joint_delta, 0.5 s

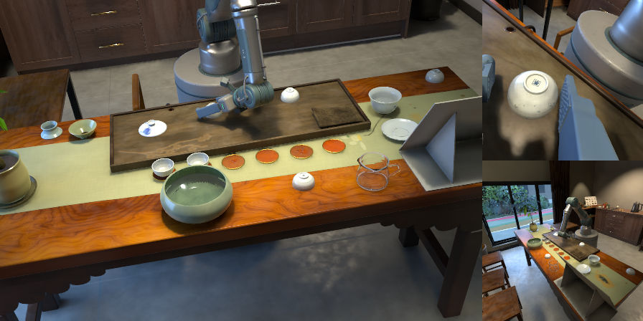R joints 13 39 119 -19 80 -11, 270 -136 25, -86 -14 -49, -18 98 4, 81. Torso joints 47. Base. Camera 1690 -800 977, -70 36 -61, 50 86 -6

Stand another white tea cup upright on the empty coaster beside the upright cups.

R501501499500501499470 B500500500
